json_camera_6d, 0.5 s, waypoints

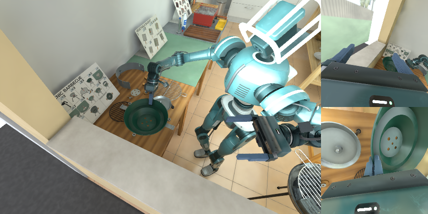R -59 -29 946, -11 90 43, -22 40 -89, 3. L 222 87 455, -100 3 7, 2 -79 61, 110. Base. Camera 941, 0 -62 -78
{"right": {"position": [-0.059, -0.029, 0.946], "rotation": [0.968, 0.197, -0.153, -0.222, 0.400, -0.889], "gripper": 0.003}, "left": {"position": [0.222, 0.087, 0.455], "rotation": [-0.071, -0.614, -0.786, 0.015, -0.789, 0.615], "gripper": 0.110}, "base": [0.000, 0.000, 0.000]}

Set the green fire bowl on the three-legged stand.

{"right": {"position": [-0.058, -0.030, 0.943], "rotation": [0.968, 0.197, -0.153, -0.219, 0.383, -0.897], "gripper": 0.000}, "left": {"position": [0.222, 0.087, 0.455], "rotation": [-0.071, -0.614, -0.786, 0.016, -0.789, 0.614], "gripper": 0.110}, "base": [0.014, 0.065, -0.153]}
